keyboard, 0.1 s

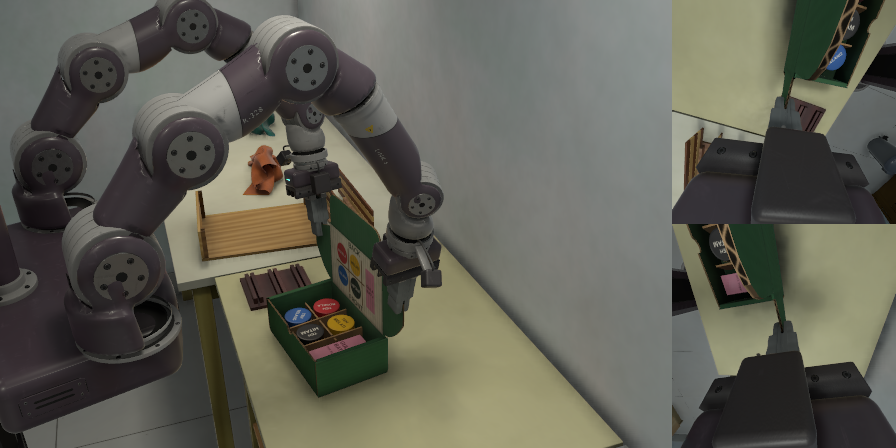R 71 650 944, -10 98 19, 89 0 46, 2. L -60 650 1203, 9 98 -19, -89 -1 -46, 2. Base. Camera 821, -2 47 88, 100 4 0

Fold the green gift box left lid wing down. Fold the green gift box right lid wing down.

R> a2 e3 z2 L> a1 s1 q2 z3
